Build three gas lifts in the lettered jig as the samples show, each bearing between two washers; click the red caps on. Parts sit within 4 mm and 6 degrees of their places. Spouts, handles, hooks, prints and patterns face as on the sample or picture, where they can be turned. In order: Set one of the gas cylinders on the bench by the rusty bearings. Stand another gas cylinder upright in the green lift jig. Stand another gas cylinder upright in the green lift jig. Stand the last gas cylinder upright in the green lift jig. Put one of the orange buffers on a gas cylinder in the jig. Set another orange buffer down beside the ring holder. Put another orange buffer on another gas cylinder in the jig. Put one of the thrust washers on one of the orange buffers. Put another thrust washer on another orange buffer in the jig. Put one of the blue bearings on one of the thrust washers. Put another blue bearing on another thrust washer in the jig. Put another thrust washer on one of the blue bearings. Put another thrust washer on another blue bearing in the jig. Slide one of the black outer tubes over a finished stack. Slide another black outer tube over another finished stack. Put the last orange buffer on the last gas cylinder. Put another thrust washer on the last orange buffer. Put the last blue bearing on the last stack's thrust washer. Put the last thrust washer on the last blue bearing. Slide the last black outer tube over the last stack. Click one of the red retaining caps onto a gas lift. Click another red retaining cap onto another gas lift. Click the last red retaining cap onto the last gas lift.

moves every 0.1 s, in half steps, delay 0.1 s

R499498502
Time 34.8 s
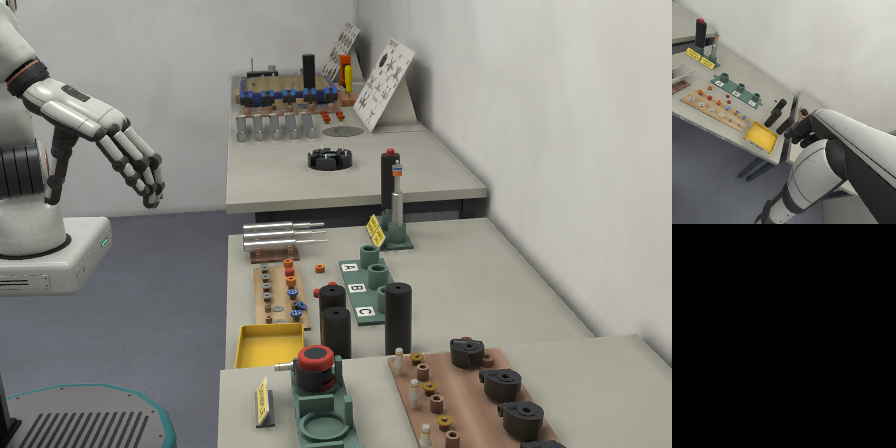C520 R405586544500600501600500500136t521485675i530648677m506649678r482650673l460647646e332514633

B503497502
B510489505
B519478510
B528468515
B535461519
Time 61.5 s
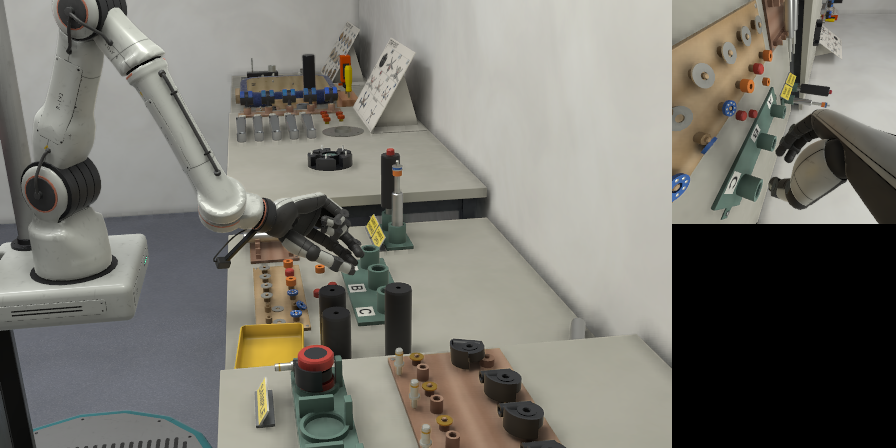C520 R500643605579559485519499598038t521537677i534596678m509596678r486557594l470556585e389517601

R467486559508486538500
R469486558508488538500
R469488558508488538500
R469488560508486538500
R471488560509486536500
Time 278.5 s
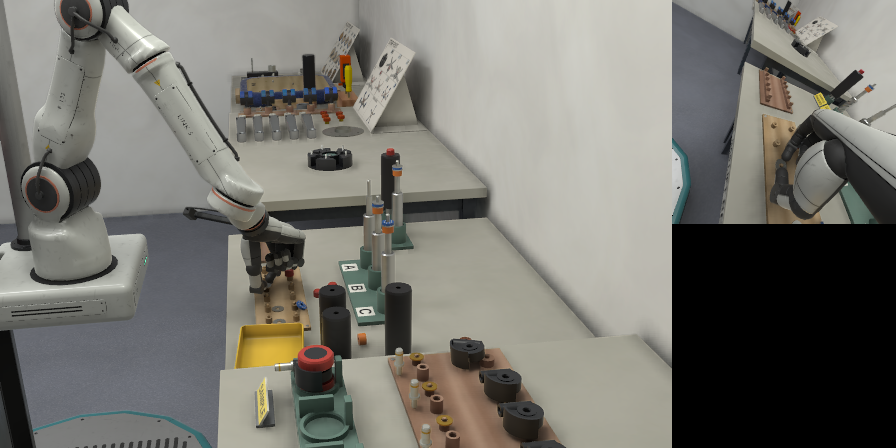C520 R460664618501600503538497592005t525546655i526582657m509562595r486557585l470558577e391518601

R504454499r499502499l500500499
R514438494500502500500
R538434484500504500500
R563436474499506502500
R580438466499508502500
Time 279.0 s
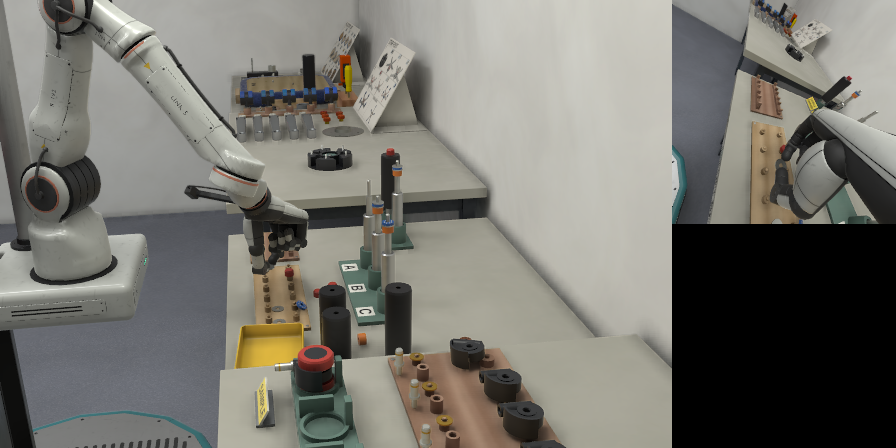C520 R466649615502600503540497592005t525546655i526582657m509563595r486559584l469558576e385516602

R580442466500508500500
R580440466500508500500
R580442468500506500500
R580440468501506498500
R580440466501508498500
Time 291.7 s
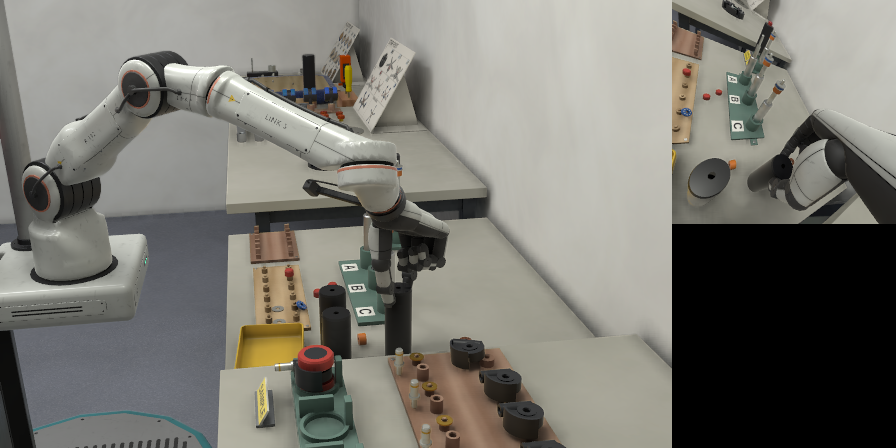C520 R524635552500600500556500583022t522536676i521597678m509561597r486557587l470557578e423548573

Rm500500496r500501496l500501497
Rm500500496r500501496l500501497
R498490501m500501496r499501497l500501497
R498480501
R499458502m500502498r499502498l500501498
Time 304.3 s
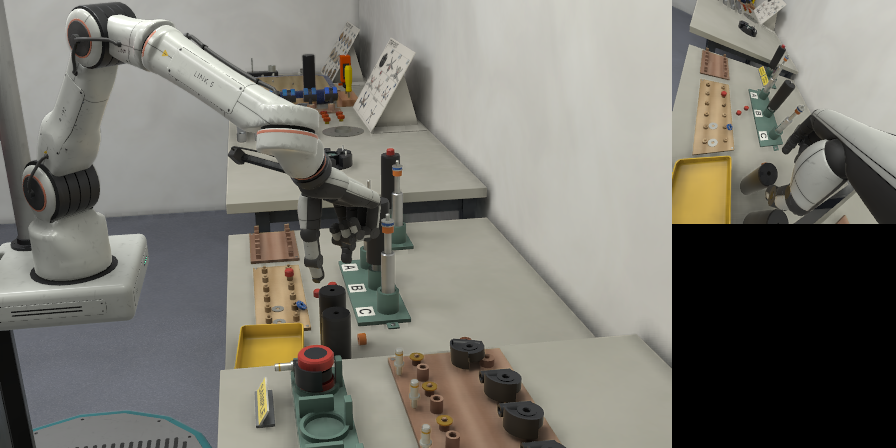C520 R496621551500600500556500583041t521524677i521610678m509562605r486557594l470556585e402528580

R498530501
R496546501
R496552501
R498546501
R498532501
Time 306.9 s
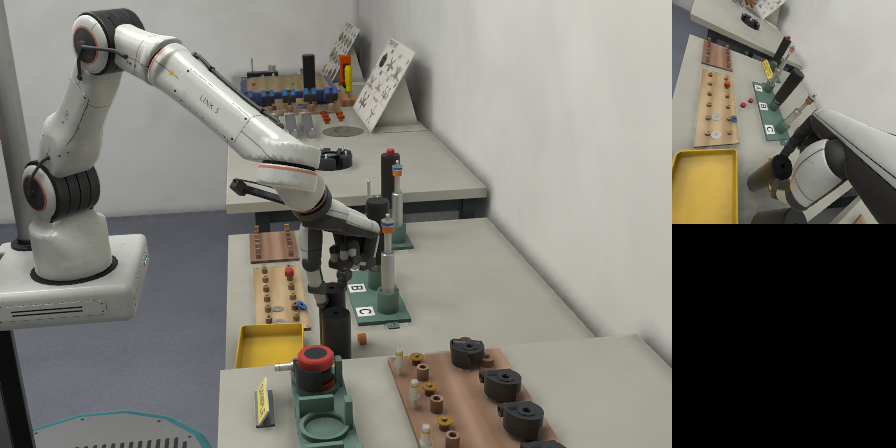C520 R495632551500600500556500583023t521535676i522596678m509562591r486558581l469559573e404530578

R511422522m500502498r500502499l500501499
R524416542
R534418557
R537420562r500502499
R537422562
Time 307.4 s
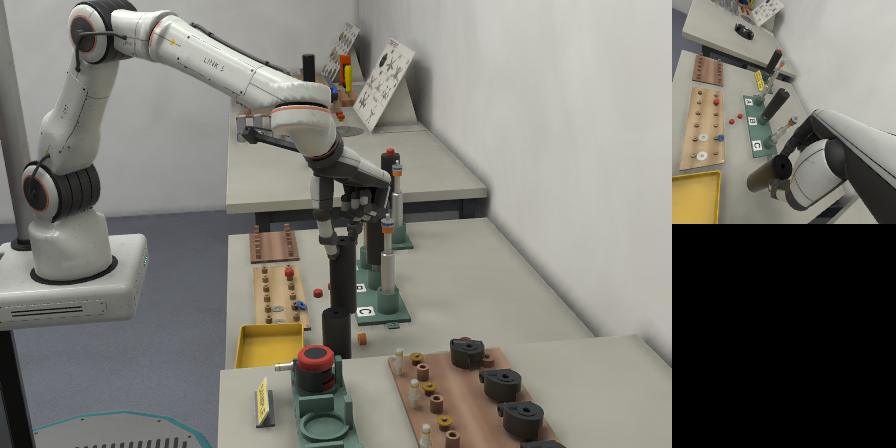C520 R502611562500600500556500583024t521535676i522596678m509564589r486560580l469560572e402526585

R538420565
R537420562
R537420562
R537420562
R537422562
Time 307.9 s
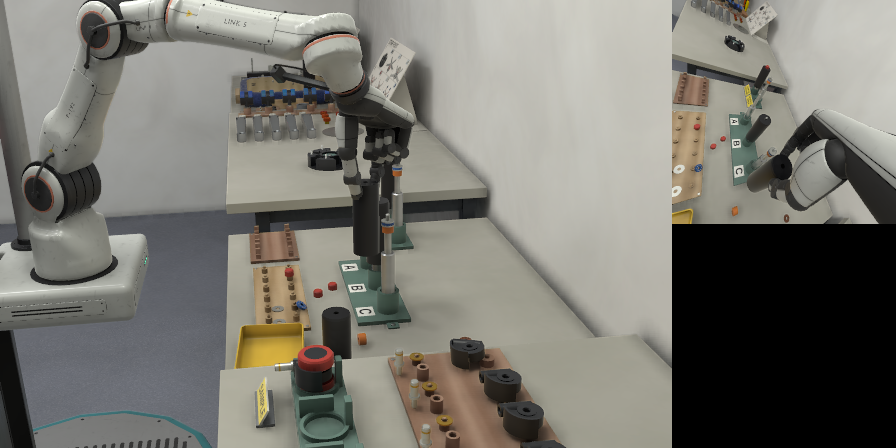C520 R513590579500600500556500583024t521535676i522596678m509564589r486561579l469560572e405526591

R537424562
R533428559
R525454544
R514492525
R506514510
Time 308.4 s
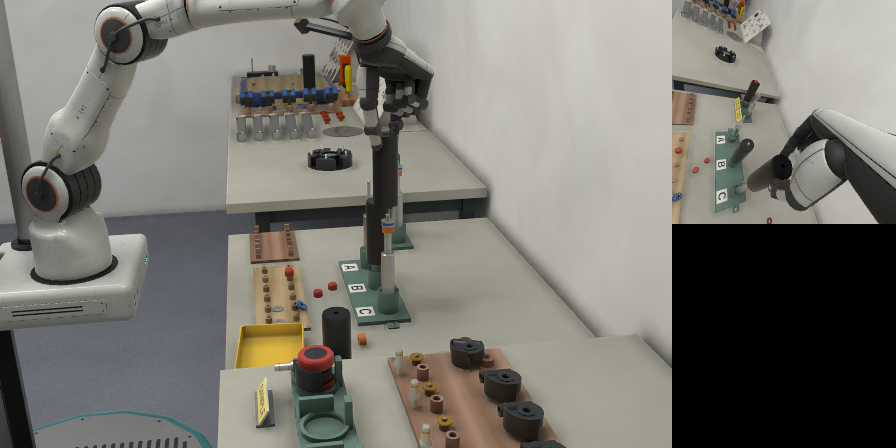C520 R521578592500600500556501583024t521535676i522596678m509564589r486561579l469560572e411529593

hold
hold
hold
hold
hold
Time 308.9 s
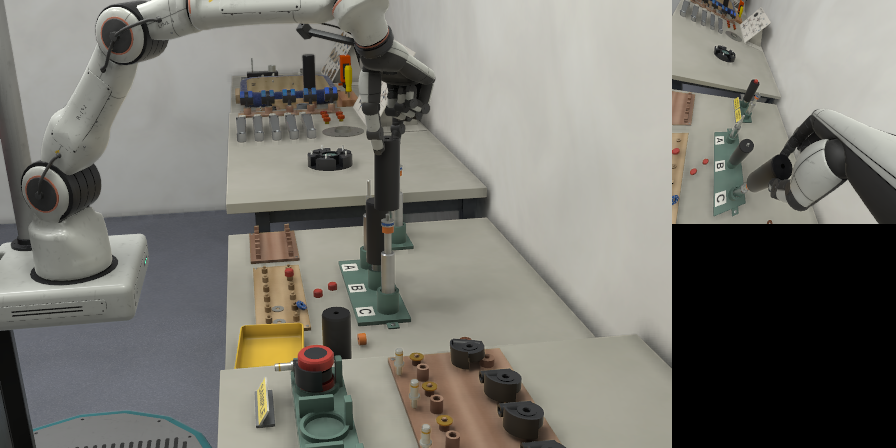C520 R522579593500600500556500583024t521535676i522596678m509564589r486561579l469560572e410529594

hold
R496498499
hold
hold
hold
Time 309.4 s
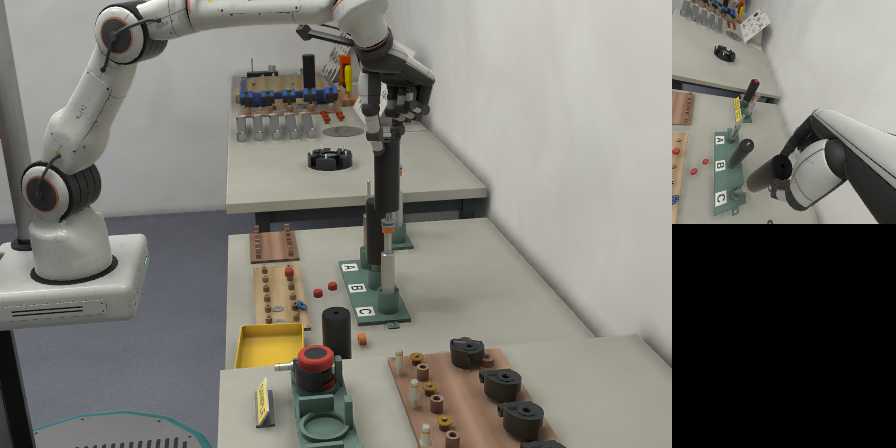C520 R522579592500600500556500583024t521535676i522596678m509564589r486561579l469560572e410528594

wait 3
R498512499
R498532499
R498554499
R498564499
R498572501
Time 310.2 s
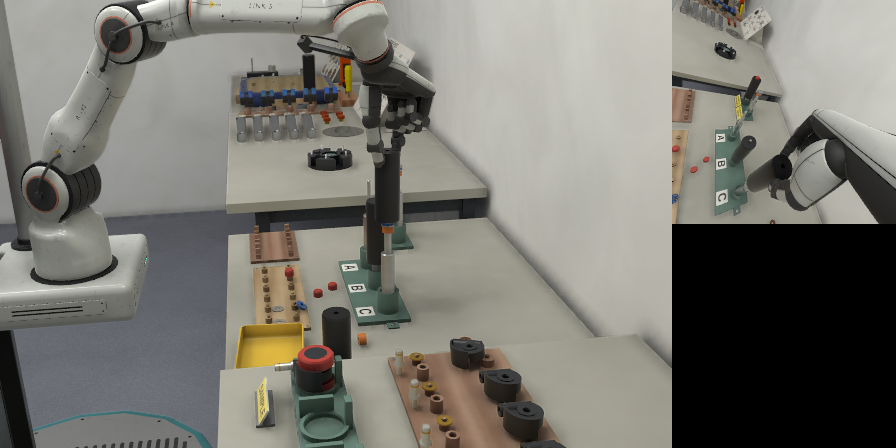C520 R522589592500600500556500583024t521535676i522596678m509564589r486561579l469560572e410528594

R496572501
R496572501
R498568499
R498554499
R498536499
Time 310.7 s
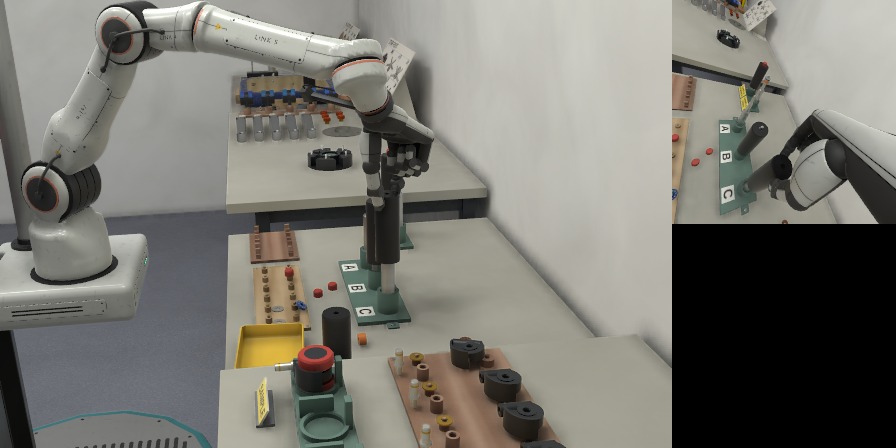C520 R522609592499600500556500583024t521535676i522596678m509564589r486561579l469560572e411529593

R498514499
hold
hold
hold
hold
R498496501
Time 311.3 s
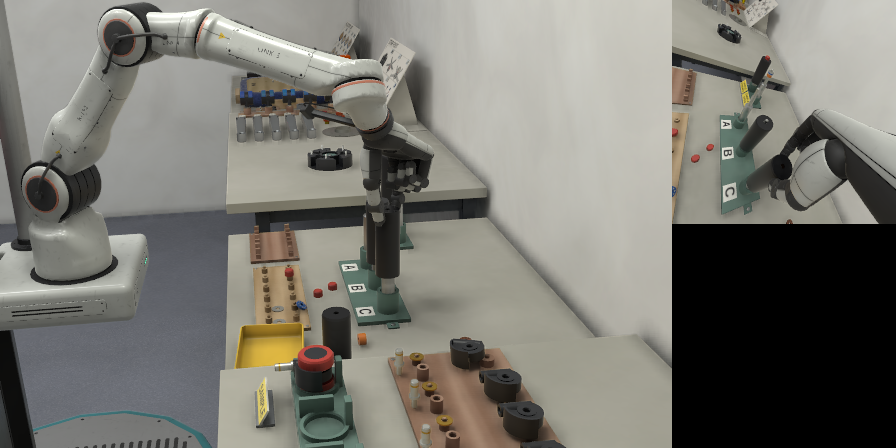C520 R522613592500600500556500583024t521535676i522596678m509564589r486561579l469560572e411529593

R498498501
R498502501
R498502501
R498500499
R498498499t504525494i503476493
R498498499
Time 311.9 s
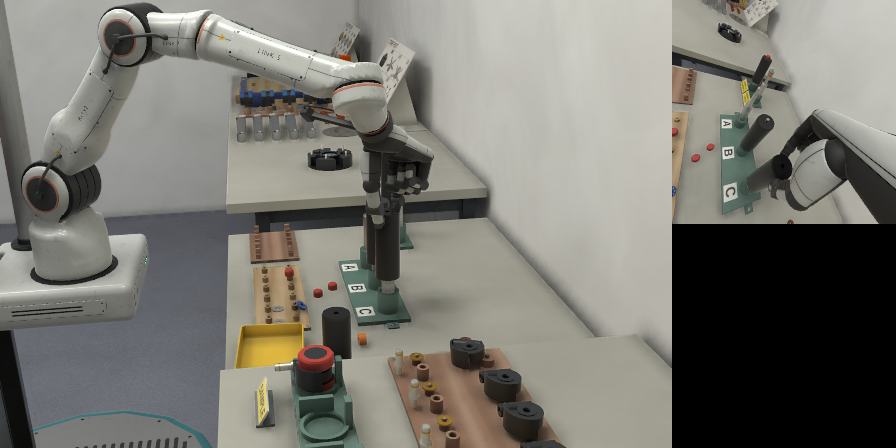C520 R522615592500600500556500583024t521535676i522596678m509564589r486561579l469560572e412529593

R498498501
R498500501
R498502501
R498502499
R498504499
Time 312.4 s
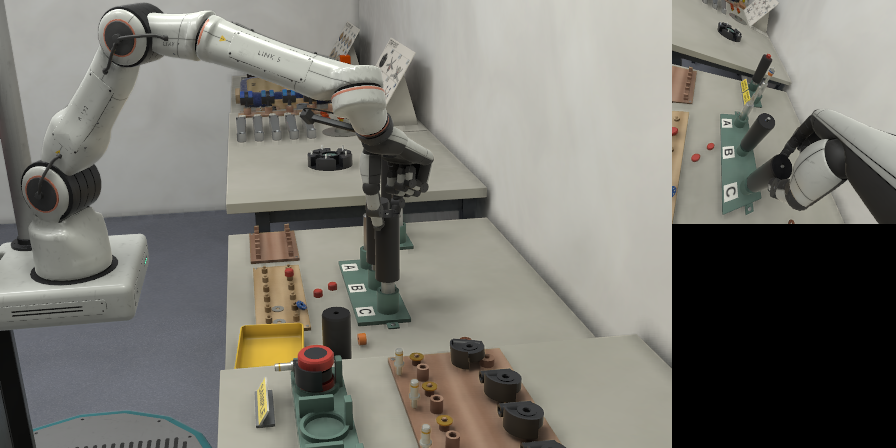C520 R522616592500600500556500583024t522535676i521596678m509564589r486561579l469560572e412530593

R498504499
R498504501
R498504501
hold
R498496499
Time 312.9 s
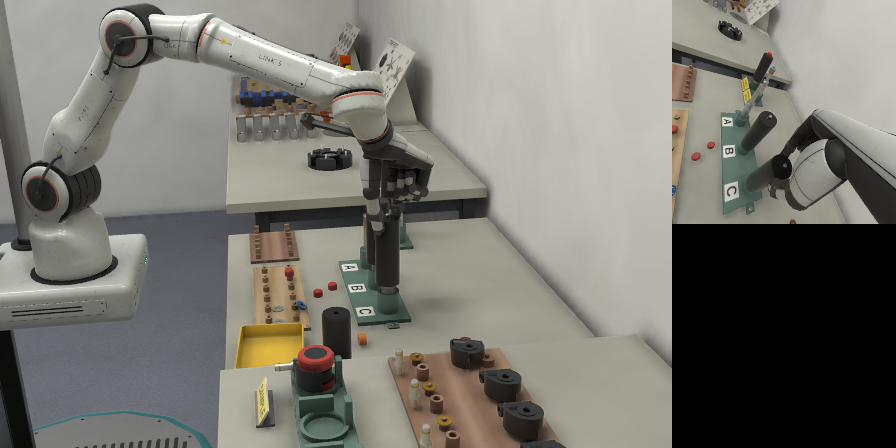C520 R522618592500600500556500583024t522535676i521596678m509564589r486561579l469560572e412530593

Rt502525493
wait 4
Rt501523494
Rt501511498i502489498
Rt501500500i500501500
Rt501499500
R498494501t500499500i500501500
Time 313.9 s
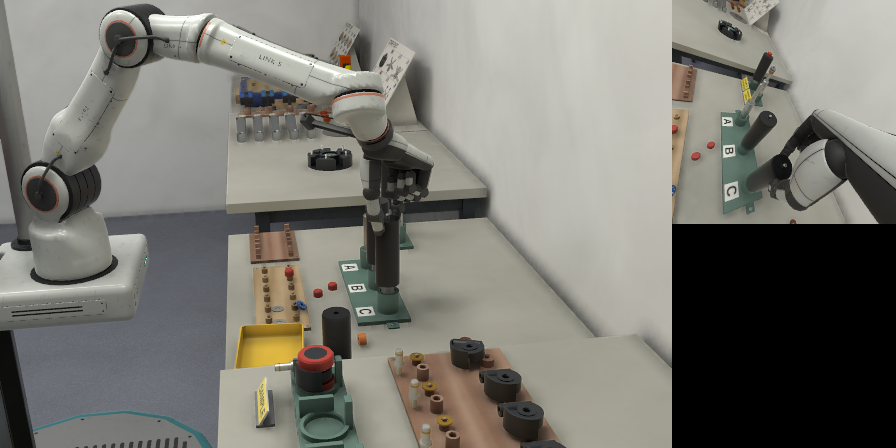C520 R522618592500600500556500583026t522534677i521598678m509564589r486561579l469560572e412530593

R498492501t500498500i500501500
R498488501t500497500i500503500
R498470499t499491500i500510500m500498507r500499502l500500503
R498450499t499491500i500510500m500499508r500497509l501497507
R498446499t499494500m500499508r500498506l502495507
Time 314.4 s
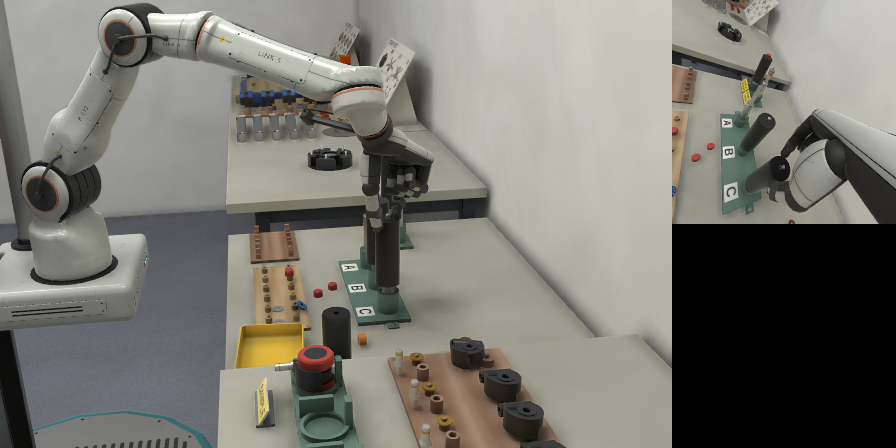C520 R522613592500600500556500583035t522527677i521605678m509563593r486561581l468559574e411529593

R498458501m500500508r500498509l501497507
R498476501m500499507r500499507l500500504
Rm500499506l500501504
hold
Rm500500502
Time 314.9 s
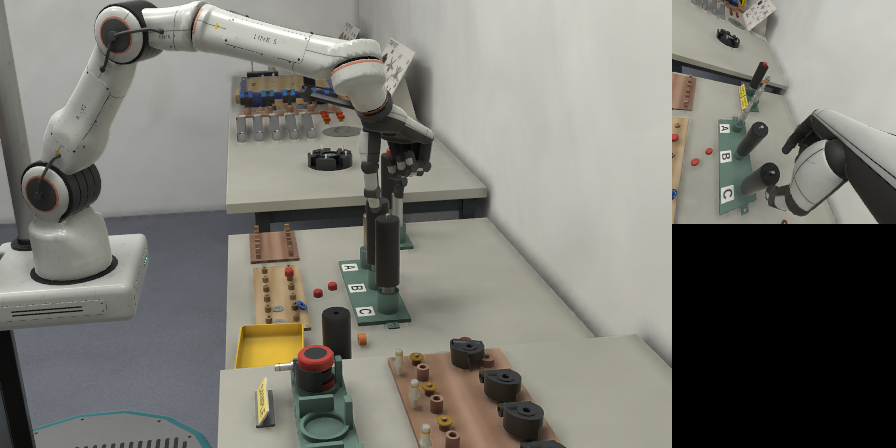C520 R522606592500600500556500583041t521524677i521610678m509562604r486558593l469556583e410528594

R498498499l501499501
Rt500496501i500506501
Rt500484502i500518502r500500501
Rt501474501i500530500
Rt501471499i501529497
Rt500476497i501520496
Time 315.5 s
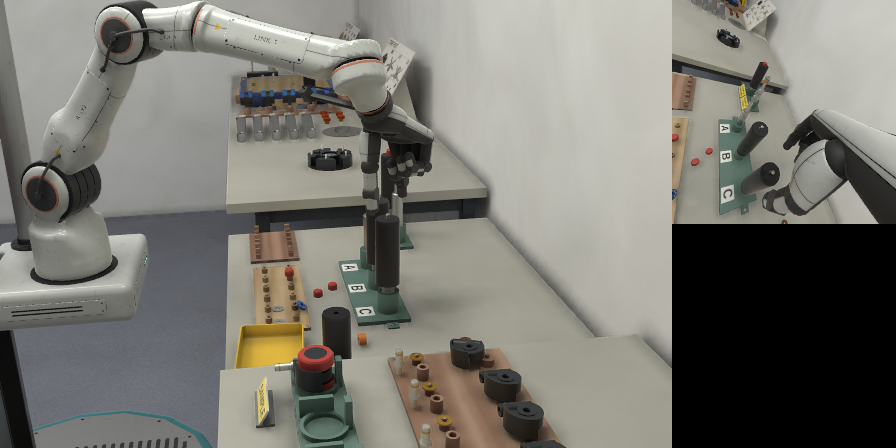C520 R522606592500600500556500583074t522503679i521634680m509562605r486557594l470555585e410528594

hold
Ri500504499
hold
hold
R487488494500496500500t500507501i500497501
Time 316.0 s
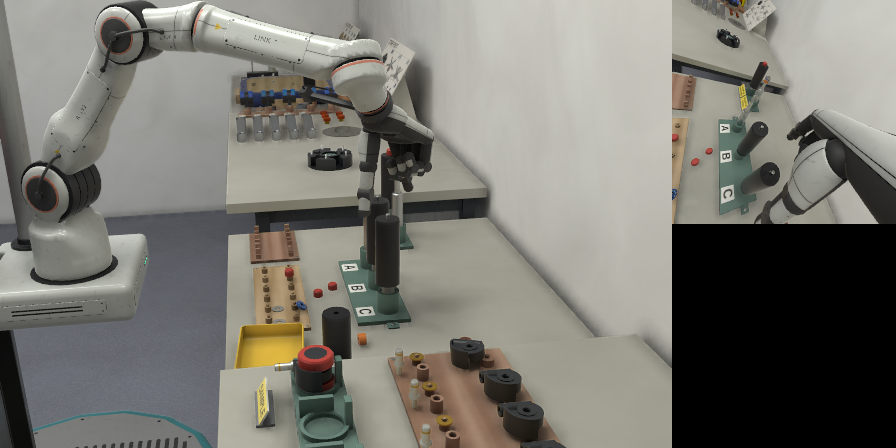C520 R522606592500600500556500583099t521485675i522649676m509562605r486557594l470555585e410528594

R473476486499492502500t500512501i500492502
R456460477499486502500t500515501i500489502
R444450470501482502500t500512500i500490501
R434446461503476505500t500512500i500489500
R433460456502472509500t500513500i500489500
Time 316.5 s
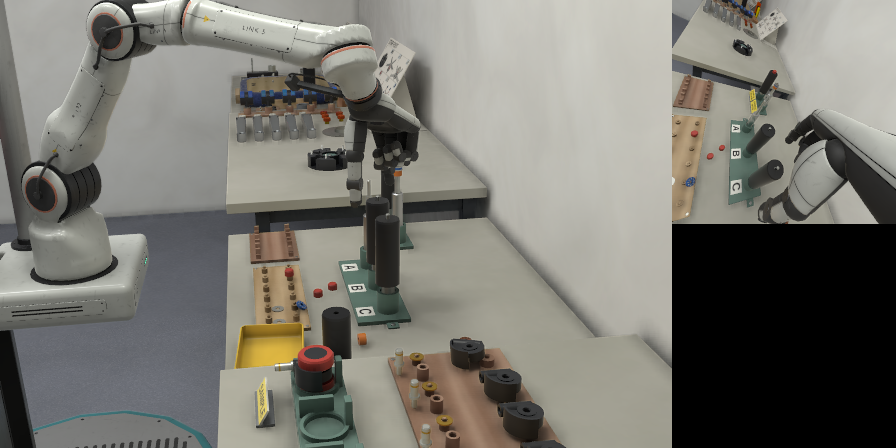C520 R511597587499600500545500589076t522502677i522636678m509562605r486557594l470555585e405526592

R454504456502470509500t500514500i500489500
R478550459502470509500t500512500i500489500
R500582465502474509500t500510496i500489499
R511596468500476508500t500508492i499489499
R516598471500476506500t500509485i499488490
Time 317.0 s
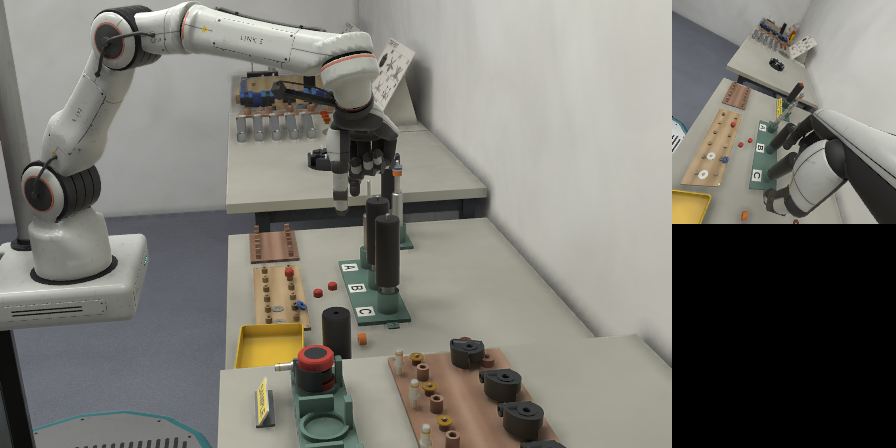C520 R504606576494600501521501598047t522521675i522617678m509562605r486557594l470555585e415534585

R516596473500476506500t501507485i501487482
R514594473499478504500t500503492i502489481
R514594473499478504500t501506492i502491488
R516594473499478504500t502509495i500501500
R517594476499478504500t502514494i500498502m500500498r500500498l500500499
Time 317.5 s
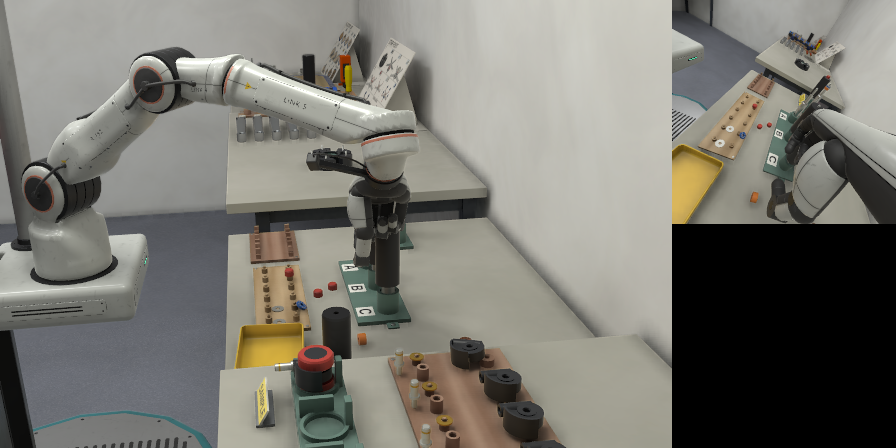C520 R508632568488599499499501600027t523532657i523599657m509562605r486557594l470555585e431554578

R515588475499478502500t500498499i501496499m499500500r499500500l500501500
R513580477499480502500t500497500i501498497l500501500
R509558484499486502500t500498500i500500497m500500501r500500501l500500501
R505538491499490502500t500502500i500497499
R502514494t500509498i501489497m501500497r500500497l501500498
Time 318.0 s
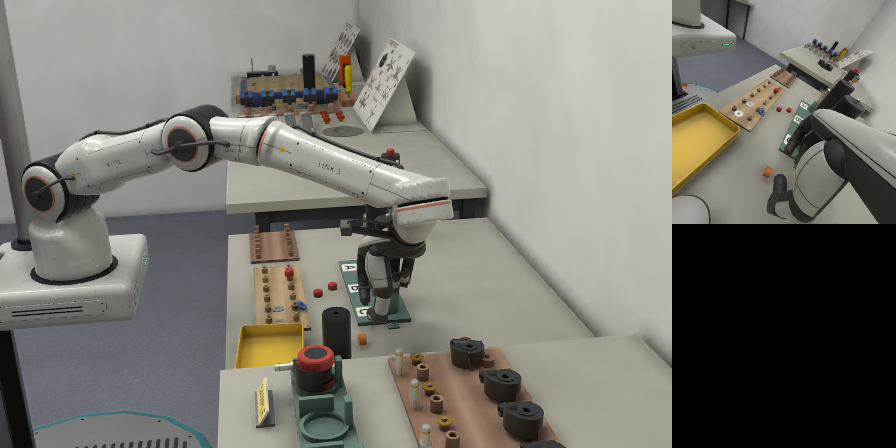C520 R512653562485599498481499598023t524536654i524598656m509562605r486557594l470556585e440576574

R501504498t500502500i500498500m500500501r500499500l501500500
Rt500504499i500498499m499500500r500500499l500500499
Rt500497501i499504501m500500502r500500502l500500501
Rr500500501
hold
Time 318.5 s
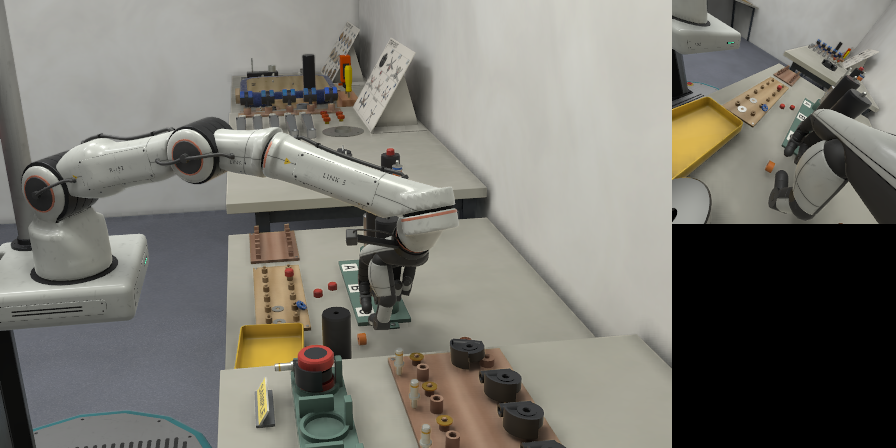C520 R512655561485599497480500598016t524540654i524593656m509562605r486557593l470556584e441577574

R499496502
hold
hold
R498498501
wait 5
R491512504
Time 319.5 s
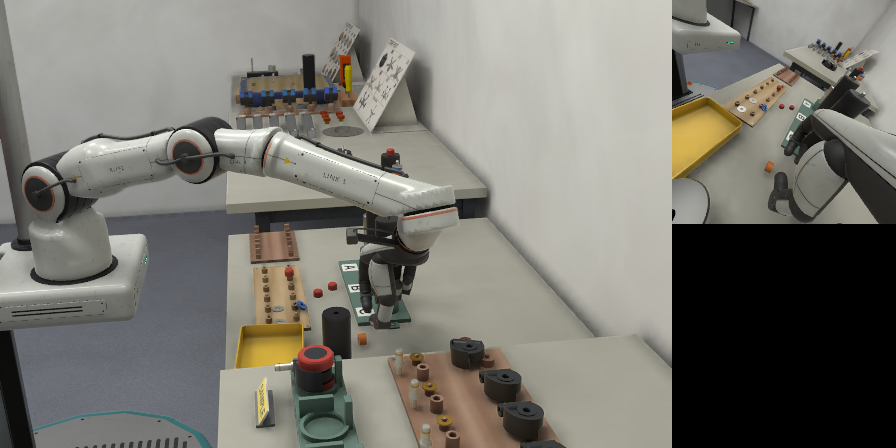C520 R512655562485599497480500598019t524538655i524594656m509562605r486557594l470556585e441577574

R484526506
R481542507
R484550506
R488546505
R495532503
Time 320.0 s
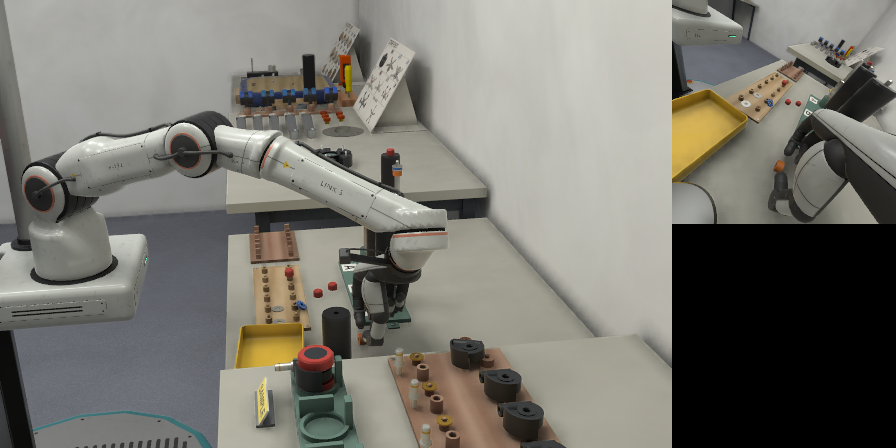C520 R509666563485599497480500598019t524538655i524595656m509562605r486557594l470556585e440575574

R498516501
hold
hold
hold
Rt500504500i500498500
Rt501506500i501496500
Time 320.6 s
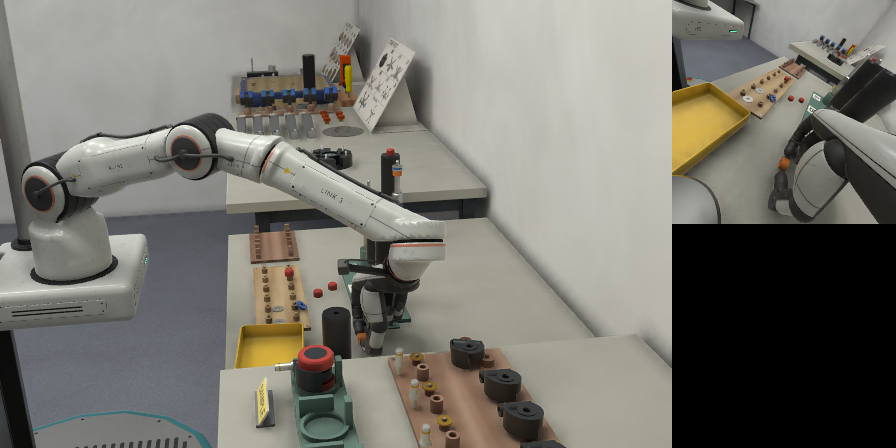C520 R509668563485599497480500598019t524538654i524594656m509562605r486557594l470556585e440575574

Ri501496500
Ri500496500
Rt500501500i500496500
Rt500501500i500496500
Rt500502500i501495500
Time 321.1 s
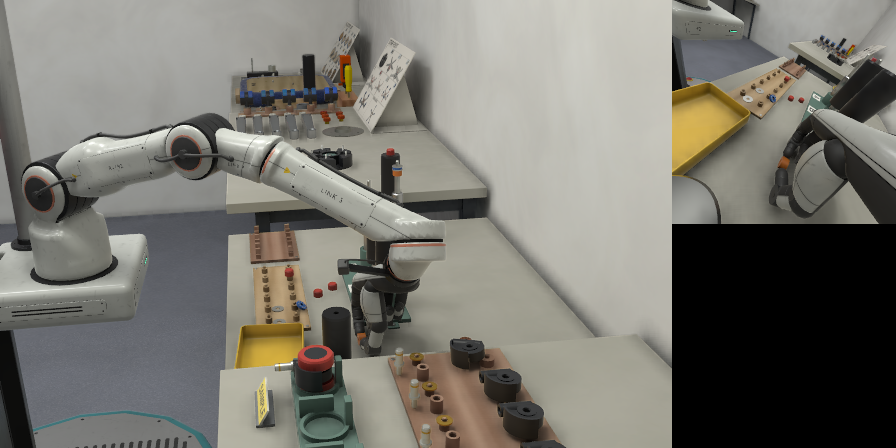C520 R509668563485599497480500598010t525545654i525589656m509562605r486557594l470556585e440575574

Rt500503500i501495500
Rt500503500i501495500
Rt500500499i500499499
Rt500502498i500498498m500500497r500501497l501500498
Rt500505497i500495497m500499495r500500496l501500496
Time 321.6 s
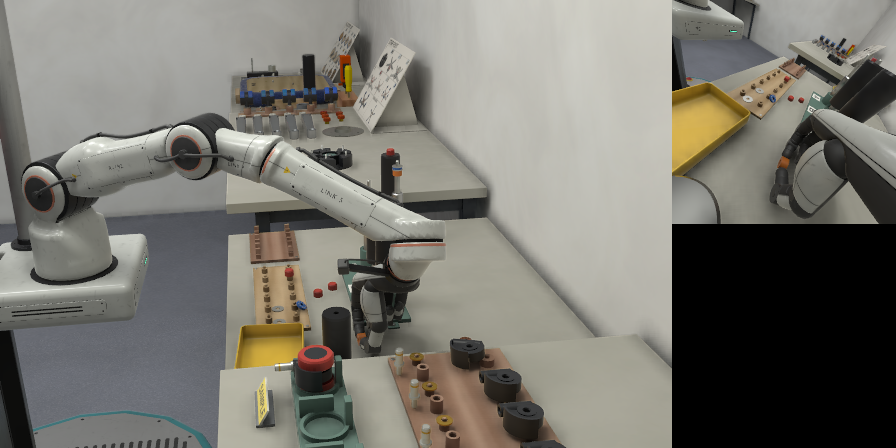C520 R509668563485599497480500598007t524545655i526585657m509562605r486557594l470556585e440575574

Rt501506498r500500496
Rt501506498i501494498m500500495r500500496l501501496
Rt501506498m500500495r500500496l501501496
Rr500500496
Rm500500496r500501496l500501497
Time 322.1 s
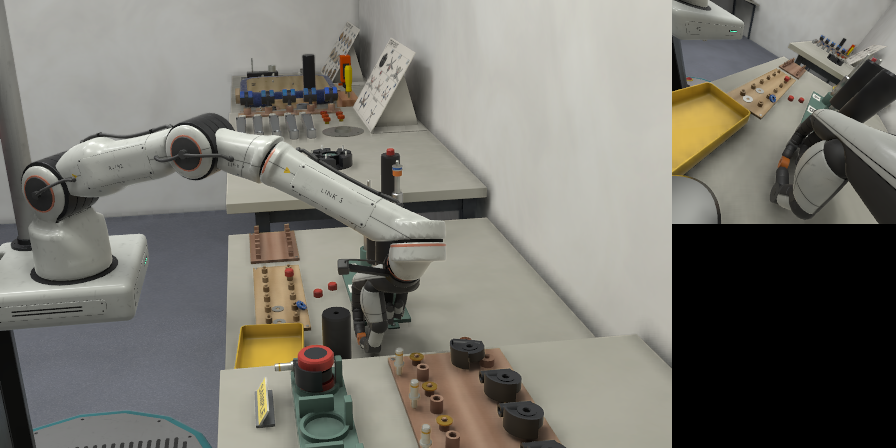C520 R509668563485599497480500598005t525547654i525584656m509561597r486557587l470557578e440575574

R500496500m500500496r500501496l500501497
R502482501501502498500
R510466503499502496500m500501496r499501496l500501497
R538464504499506487500
R569474507502510480500
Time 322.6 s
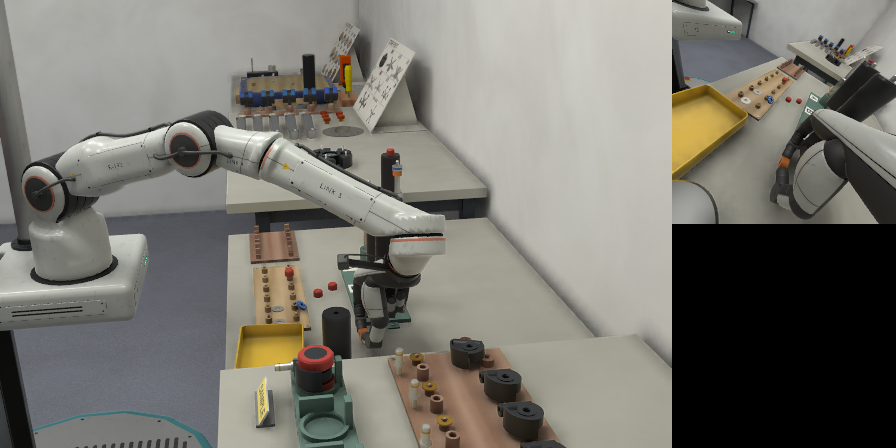C520 R511664563488599497481501598005t525547654i525584656m509562591r486558582l470558574e440574574

R587480510503514474500m500502498r500502499l500501499
R595482510502516469500
R599482511503516468500
R599484511502514469500r499502499
R596486512503514468500
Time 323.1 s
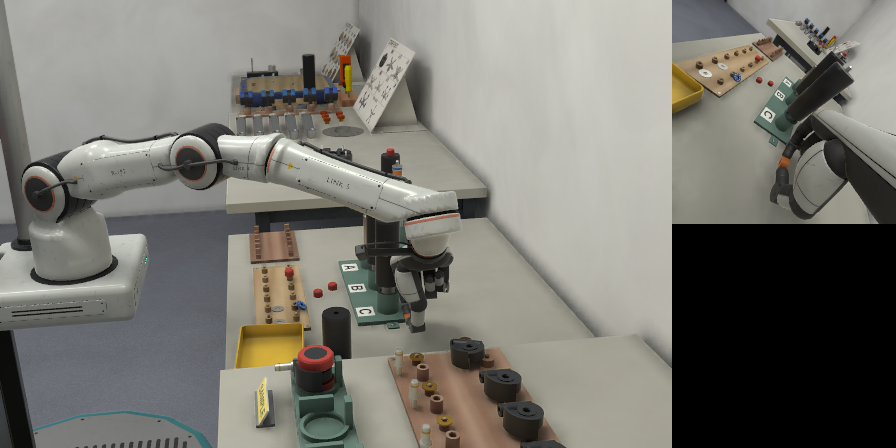C520 R537659565512599500495501600006t525547654i525584656m509564589r486560580l469560573e443584574

R594488514501512465500
R572492516502504463500
R550498520503496459500
R532504519503490459500
R524506519503488461500
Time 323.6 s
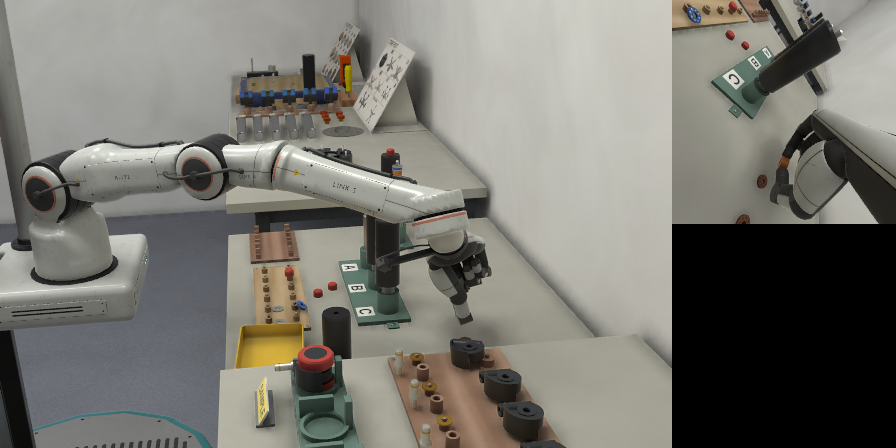C520 R558657570542591502499499600006t525547654i525584656m509564589r485561580l469560572e442579575

R521508521504488464500
R519506522504488464500
R519508522504488464500
R519510520503488466500
R520514518501488467500
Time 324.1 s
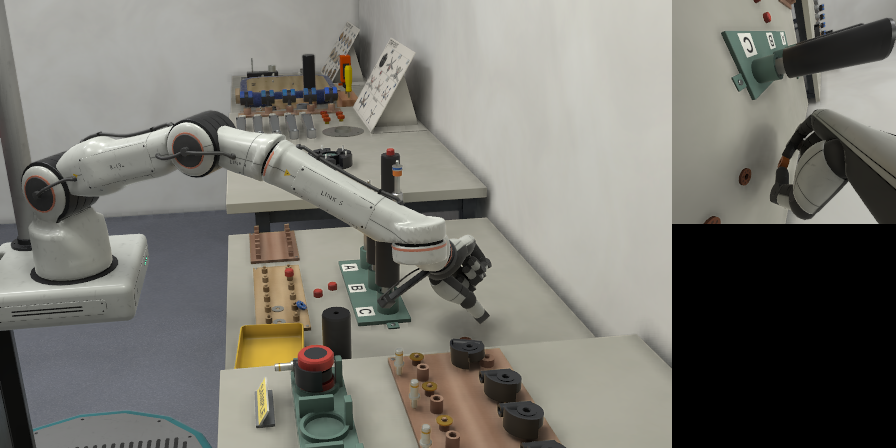C520 R566658576569572510487498599006t525547654i525584656m509564589r485561580l469560572e441575575

R518516517502490469500
R511522513502492480500
R503528505
R499518502
R498504501501500498500
